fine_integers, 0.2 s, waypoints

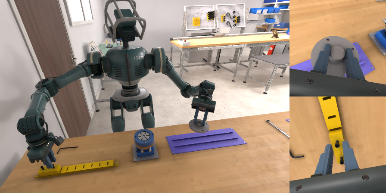R 577 -367 72, 0 0 -100, 100 0 0, 20. L 508 321 135, 68 -47 -56, -57 -82 0, 28. Base. Camera 1036 -2 604, -87 10 -48, 13 99 -4
57691,-36710,7207,22243,22138,-29,1990,50829,32130,13479,24404,-7601,12979,2849,0,0,0

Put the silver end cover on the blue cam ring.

57683,-36715,7246,22242,22138,-12,1990,50961,26644,14793,24347,-7616,12993,41,-4,0,0
